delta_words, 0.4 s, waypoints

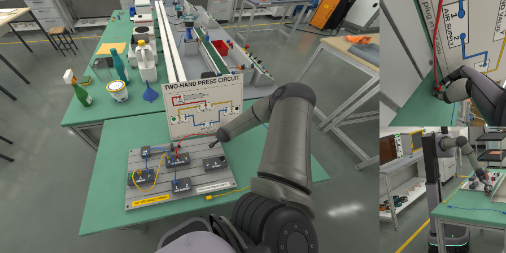R 214 656 452, 50 86 5, -10 0 99, 4, tips 13 28 105, 13 52 106, 6 36 62, -9 34 55. Base. Camera 669, 0 79 62, 100 0 0

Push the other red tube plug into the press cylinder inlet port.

R left 1 up 8 tipaway 0 close 4t502523490i504478490m500500498r500500498 B500500500
